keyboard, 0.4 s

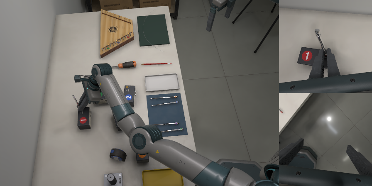R 363 914 946, 0 100 0, 77 0 64, 128. L -330 1052 545, -53 82 -21, -36 0 93, 9. Camera 1126, -4 86 51, 100 4 0

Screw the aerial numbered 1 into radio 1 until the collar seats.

L> f4 s2 e25 x9
